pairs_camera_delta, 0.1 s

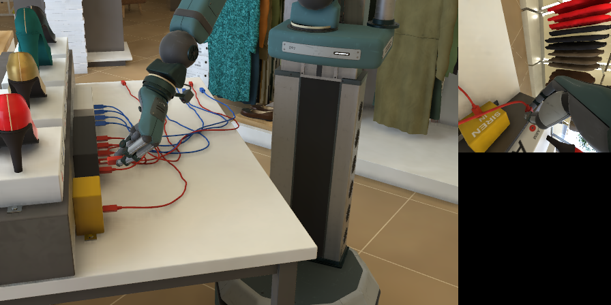R -207 9 1080, -72 64 27, 26 61 -75, 1, tips 16 35 124, 16 57 125, 7 45 63. Base. Camera 628, 2 -91 -41

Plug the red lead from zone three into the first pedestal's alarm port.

position x=-13 y=+19 z=-30 rotation rx=-0.2 ry=-0.8 rz=-0.3 grip=-1 thumb thumb_x=+3 thumb_y=+16 thumb_z=-6 index index_x=+3 index_y=-16 index_z=-6 middle middle_x=+0 middle_y=+0 middle_z=+0 | base forward=+0 left=+0 turn_left=+0.0
